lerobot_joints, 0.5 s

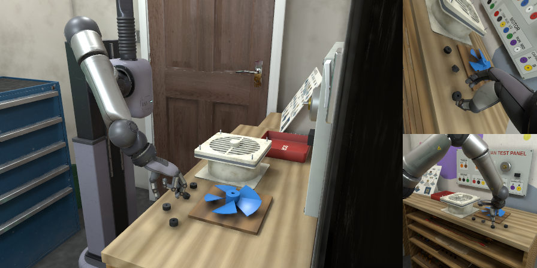R joints 155 41 -31 103 38 -32 -112, 429 -384 47, 0 0 -100, 85 52 0, 39, tips 12 14 104, 20 65 105, 5 65 105, -8 35 50. Torso joints 697. Base. Camera 803 -1007 463, -38 86 -33, 91 41 0
{"j1.pos": 155.3, "j2.pos": 40.9, "j3.pos": -30.6, "j4.pos": 102.5, "j5.pos": 37.8, "j6.pos": -31.6, "j7.pos": -111.9, "grip.pos": 48, "thumb_x.pos": 12.5, "thumb_y.pos": 14.0, "thumb_z.pos": 104.2, "index_x.pos": 19.6, "index_y.pos": 64.9, "index_z.pos": 105.1, "middle_x.pos": 4.8, "middle_y.pos": 65.3, "middle_z.pos": 105.0, "ring_x.pos": -8.1, "ring_y.pos": 34.7, "ring_z.pos": 49.8, "t1.pos": 696.6, "forward.pos": 0.0, "left.pos": 0.0, "turn_left.pos": 0.0}

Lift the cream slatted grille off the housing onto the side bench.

{"j1.pos": 163.3, "j2.pos": 23.4, "j3.pos": -30.3, "j4.pos": 106.2, "j5.pos": 38.2, "j6.pos": -42.0, "j7.pos": -100.8, "grip.pos": 61, "thumb_x.pos": 12.5, "thumb_y.pos": 8.5, "thumb_z.pos": 104.0, "index_x.pos": 19.6, "index_y.pos": 70.5, "index_z.pos": 105.4, "middle_x.pos": 4.8, "middle_y.pos": 69.8, "middle_z.pos": 104.9, "ring_x.pos": -8.1, "ring_y.pos": 33.3, "ring_z.pos": 55.6, "t1.pos": 696.4, "forward.pos": 0.0, "left.pos": 0.0, "turn_left.pos": 0.0}
